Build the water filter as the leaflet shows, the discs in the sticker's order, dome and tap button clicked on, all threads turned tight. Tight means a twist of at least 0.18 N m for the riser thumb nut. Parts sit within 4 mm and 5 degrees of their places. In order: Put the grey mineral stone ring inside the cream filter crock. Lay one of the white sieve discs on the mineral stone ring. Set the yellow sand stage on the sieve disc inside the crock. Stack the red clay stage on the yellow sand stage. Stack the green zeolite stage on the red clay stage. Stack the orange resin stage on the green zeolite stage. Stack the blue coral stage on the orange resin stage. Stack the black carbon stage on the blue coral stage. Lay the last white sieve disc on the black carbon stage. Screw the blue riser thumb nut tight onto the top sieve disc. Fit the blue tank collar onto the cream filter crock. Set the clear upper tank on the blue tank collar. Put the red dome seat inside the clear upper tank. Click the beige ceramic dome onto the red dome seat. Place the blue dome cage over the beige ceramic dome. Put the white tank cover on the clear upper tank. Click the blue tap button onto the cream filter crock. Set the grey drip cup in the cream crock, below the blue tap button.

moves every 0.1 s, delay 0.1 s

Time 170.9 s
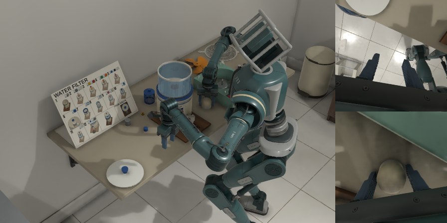C540 R556887738500600500600500492054e589814803 L502840611500600500557500582050e551805557

hold
hold
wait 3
R500488500
R500476501500498500500
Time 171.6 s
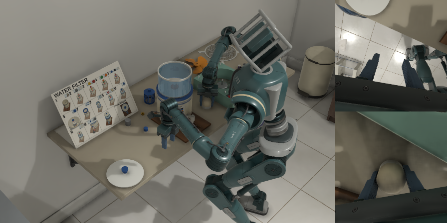C540 R556887738500600500600500492051e589813803 L502840611500600500557500582050e551805556

R498464502501495500500
R497455503501493500500
R496450504500492500500e507472503
R495450504500492500500e506472501
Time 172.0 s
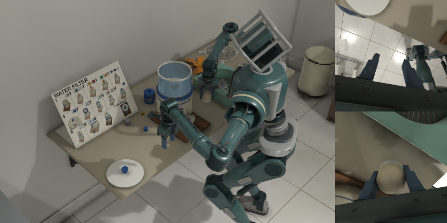C540 R555872738499600500600501498051e590806804 L502840611500600500557500582050e551805557

R494450503500491499500
R494450502500491499500
R492449501500491500500
R491450500501491500500
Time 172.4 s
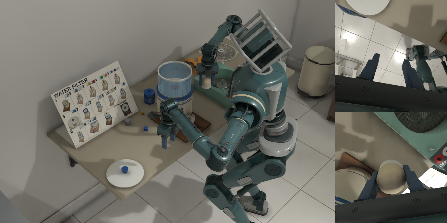C540 R553850740500600500599500511051e592795804 L502840610500600500557500582050e551805556

R490450498501491500500e495476492
R488451497500491500500e493476489
R485452494500492500500e489478487
R483453492500492500500e485479483
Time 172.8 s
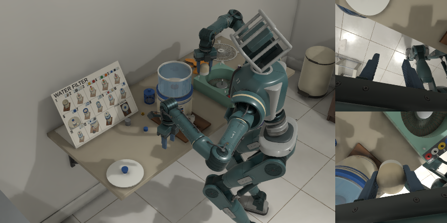C540 R549828739500600500597500525051e590785800 L502840610500600500557500582050e551805557

R479456487500491500500e482477479
R475460483500491500500e483471474
R469468478500491500500e483468468
R465476475500491501500e480473464
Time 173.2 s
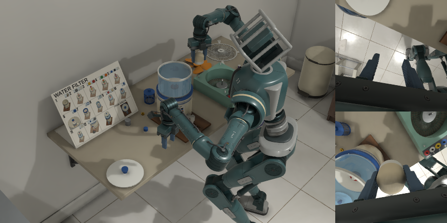C540 R540808734500600500593500537051e583775791 L502840611500600500557500582050e551805557

R461486472500492501500e474485463
R460496470500492501500e470495463
R461505471500492501500e471502464
R464510475500492501500e475506468
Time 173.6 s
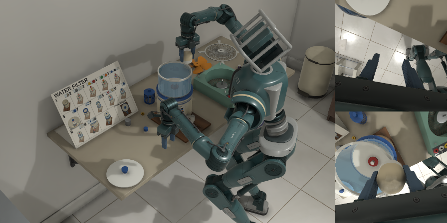C540 R521801720500600500586500551051e569767771 L502840611500600500557500582050e551805557

R472510481500494500500
R481508487500496500500
R491505494
hold
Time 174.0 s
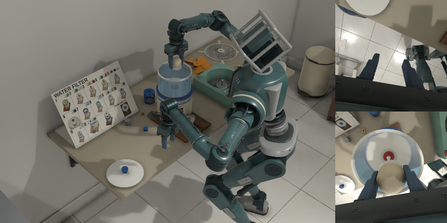C540 R511805713501600500582499558051e563769763 L502840610500600500557500582050e551806557

R500500500
hold
R500502500
R500511499
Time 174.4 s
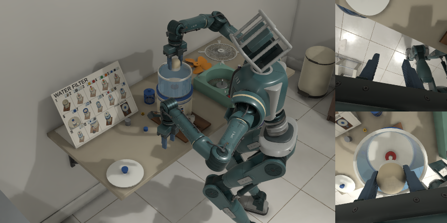C540 R510805712500600500582500557051e563770763 L502840611500600500557500582050e551806557

R500523498
R500535499
R500541500
R500537500
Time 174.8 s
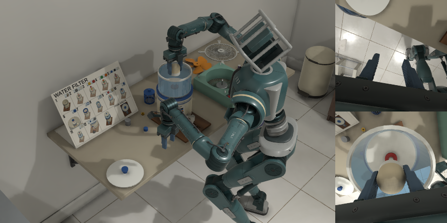C540 R510817712500600500582500557051e561776766 L502840610500600500557500582050e551806557

R500529500
R500519500
R500511500
R500509500
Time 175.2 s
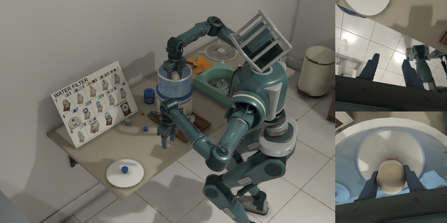C540 R510828712500600500582500557051e560780768 L502840611500600500557500582050e551806557

R500510500
R500511500
R500512500e500502502
R500514500
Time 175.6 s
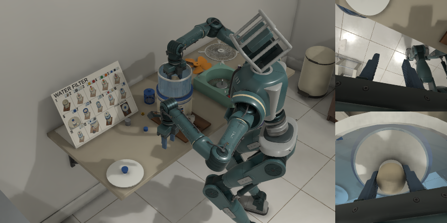C540 R510832712500600500582500557051e560781769 L503840611500600500557500582050e551805557

R500518500500500500500
R500518501
hold
hold
R500512501
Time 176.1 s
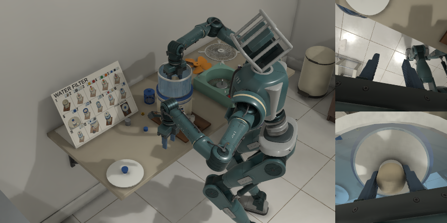C540 R510833712499600500582501557051e560781769 L503840610500600500557500582050e551805556

R500506501
R500501500
R500497500
R500496500
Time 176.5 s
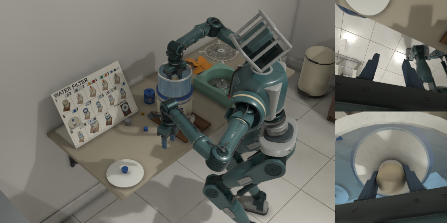C540 R510833712500600500582500557051e560781769 L502840610500600500557500582050e551806556

hold
hold
hold
R500499500
R500501500500500500511
